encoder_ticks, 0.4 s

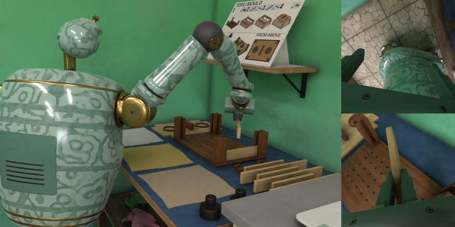R joints 10 143 -42 109 -122 -24 82, 506 -545 977, 73 5 -68, 6 -100 -1, 11. L joints 1 5 -20 128 60 -148 80, 325 165 638, 0 0 -100, 0 -100 0, 110. Torso joints 194. Base. Camera -852 -573 1307, 95 22 -23, 23 -97 2
2160,3670,1576,3286,656,1770,2981,11,2061,2109,1825,3502,2733,365,2963,110,194,0,0,2048

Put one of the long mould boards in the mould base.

2073,3641,1680,3193,560,1640,3060,0,2061,2109,1825,3501,2733,366,2963,110,194,0,0,2048
